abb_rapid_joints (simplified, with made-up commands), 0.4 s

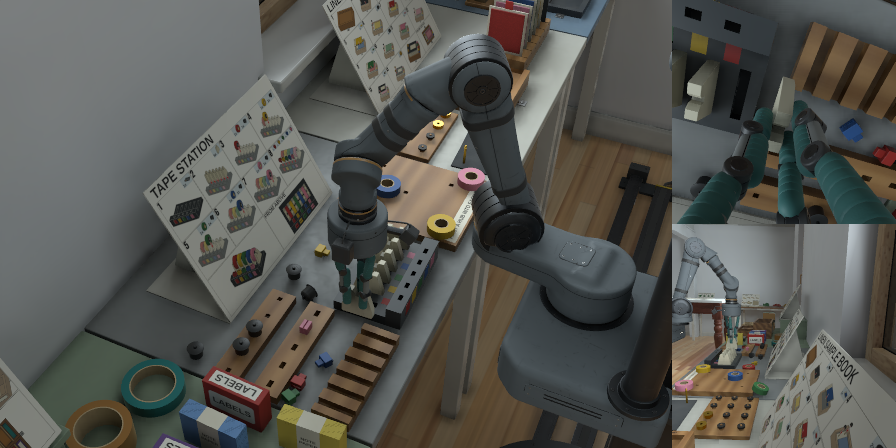R joints 6 -35 9 133 -11 44 -45, 434 102 87, 0 0 -100, -88 47 1, 20. Torso joints 668. Base. Camera -16 1084 1232, 33 -67 -67, -90 -44 -1
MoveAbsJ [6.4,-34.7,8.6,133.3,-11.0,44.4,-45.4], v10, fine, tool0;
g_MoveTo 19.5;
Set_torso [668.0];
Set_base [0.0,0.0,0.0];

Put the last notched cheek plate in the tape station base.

MoveAbsJ [11.6,-33.3,10.2,134.8,-11.0,40.5,-50.4], v150, fine, tool0;
g_MoveTo 11.9;
Set_base [0.0,-0.1,0.0];
